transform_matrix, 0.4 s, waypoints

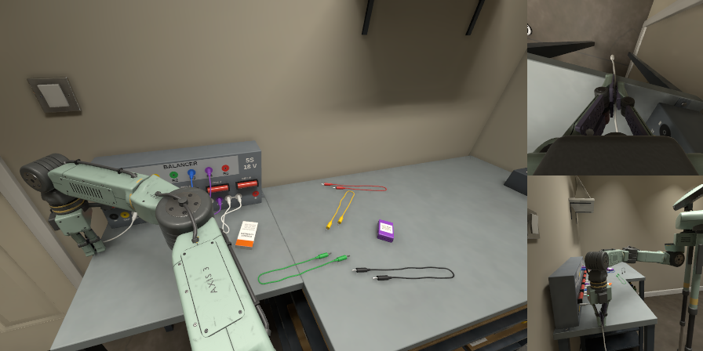R 519 597 20, 0 0 -100, 70 72 0, 2. Base. Camera 242 24 519, 82 23 -53, 27 -96 0
matrix: -0.715 0.699 -0.001 0.519 0.699 0.715 -0.004 0.597 -0.002 -0.003 -1.000 0.020; gripper: 0.002
base: 0.000 0.000 0.000

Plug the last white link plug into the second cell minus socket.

matrix: -0.817 0.577 -0.003 0.534 0.577 0.817 -0.006 0.529 -0.001 -0.007 -1.000 0.098; gripper: 0.001
